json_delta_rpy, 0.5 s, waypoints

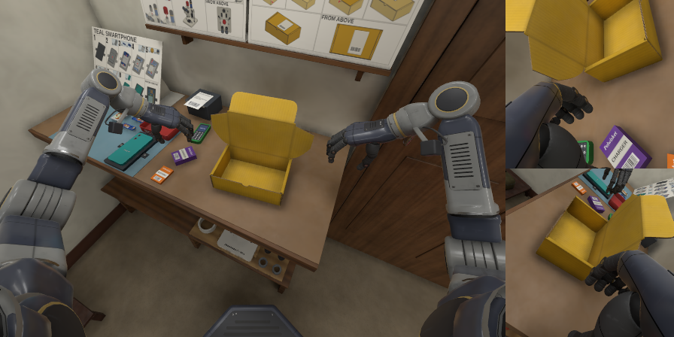R 487 -250 167, 2 5 -100, 36 93 6, 60, tips 15 9 124, 21 84 126, 4 84 125, -13 85 122, -28 87 109. L 630 258 119, 18 1 -98, -15 99 -2, 72, tips 15 -3 124, 21 -91 125, 4 -91 125, -12 -91 121, -27 -92 108. Base. Head 0 50. Camera 116 4 585, 64 0 -77, 0 -100 0

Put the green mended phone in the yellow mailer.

{"right": {"position": {"x": -0.1, "y": 0.4, "z": 0.7}, "rotation": {"roll": -0.1, "pitch": -0.1, "yaw": 0.1}, "thumb": {"thumb_x": 0.1, "thumb_y": 0.8, "thumb_z": 0.0}, "index": {"index_x": -0.1, "index_y": -0.3, "index_z": 0.0}, "middle": {"middle_x": 0.0, "middle_y": -0.2, "middle_z": 0.0}, "ring": {"ring_x": 0.0, "ring_y": -0.6, "ring_z": 0.0}}, "left": {"position": {"x": 22.0, "y": 11.9, "z": -4.3}, "rotation": {"roll": 0.8, "pitch": -1.2, "yaw": -3.4}, "grip": 0.76, "thumb": {"thumb_x": -0.1, "thumb_y": 0.4, "thumb_z": 0.0}, "index": {"index_x": 0.0, "index_y": 0.2, "index_z": 0.0}, "middle": {"middle_x": 0.0, "middle_y": 0.5, "middle_z": -0.2}, "ring": {"ring_x": 0.0, "ring_y": 0.2, "ring_z": 0.0}, "little": {"little_x": 0.0, "little_y": 0.3, "little_z": -0.3}}, "base": {"forward": 0.1, "left": 0.0, "turn_left": 0.0}}
